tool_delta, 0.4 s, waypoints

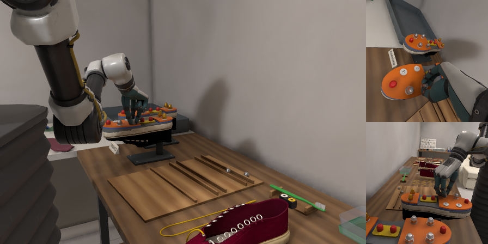R -183 249 1062, -1 100 0, 37 1 93, 9, tips 15 33 124, 24 56 125, 6 59 125, -10 41 57, -21 41 52. Base. Camera 418, 0 24 97, 100 1 0

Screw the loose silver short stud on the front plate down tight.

R499500500499499606491t502519494i498490496m499489495r499501499l500501499 B500500500
